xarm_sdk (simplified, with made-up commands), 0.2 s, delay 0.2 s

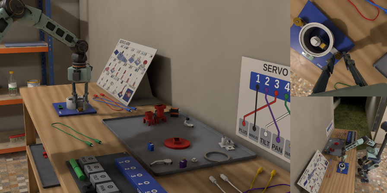R 511 310 46, -1 0 -100, 83 -56 0, 33. Base. Camera 95 -1373 540, 39 88 -25, 91 -40 1
arm.set_servo_cartesian([510.7, 310.0, 46.5, -179.8, 0.4, 55.7])
arm.set_gripper_position(202)
base.move(0.0, 0.0, 0.0)

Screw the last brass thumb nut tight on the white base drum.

arm.set_servo_cartesian([510.7, 310.1, 45.4, -179.8, 0.4, 97.2])
base.move(-0.2, 0.0, 0.0)
